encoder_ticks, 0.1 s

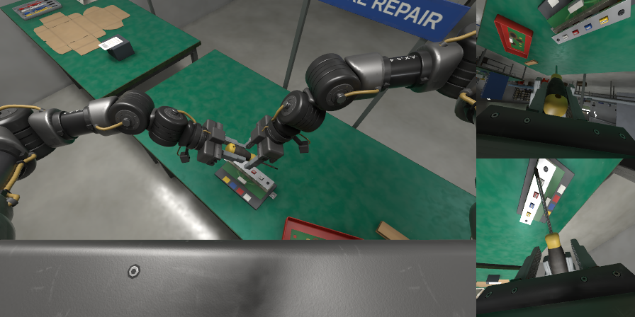R joints 89 27 -103 122 -49 -9 90, 417 -31 1020, 0 50 -87, -100 0 0, 59. L joints 63 36 -82 119 -38 -6 67, 418 -7 1031, -1 -83 -56, 100 -1 0, 31. Torso joints 843. Base. Head 0 60. Camera 117 0 1522, 50 0 -87, 0 -100 0
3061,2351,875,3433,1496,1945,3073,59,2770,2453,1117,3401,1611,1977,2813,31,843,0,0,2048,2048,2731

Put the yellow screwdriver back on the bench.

3056,2347,874,3428,1497,1942,3069,19,2769,2453,1117,3401,1612,1977,2812,0,843,0,0,2048,2048,2731
